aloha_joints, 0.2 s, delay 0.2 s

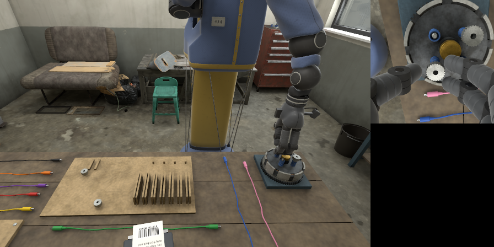R joints 123 -11 -143 102 -27 21 -154, 684 151 115, 0 1 -100, 99 -11 0, 27, tips 0 -25 176, 15 24 178, -15 24 177. Torso joints 733. Base. Camera 1229 -190 579, -82 -1 -57, -2 100 1
[2.142, -0.198, -2.497, 1.779, -0.467, 0.365, -2.684, 0.17, 0.000, -0.025, 0.176, 0.015, 0.024, 0.178, -0.015, 0.024, 0.177, 0.733, 0.000, 0.000, 0.000]

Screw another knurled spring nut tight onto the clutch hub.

[2.123, -0.176, -2.466, 1.777, -0.514, 0.353, -2.639, 0.08, 0.000, -0.017, 0.176, 0.015, 0.017, 0.178, -0.015, 0.018, 0.177, 0.733, 0.000, 0.000, 0.000]
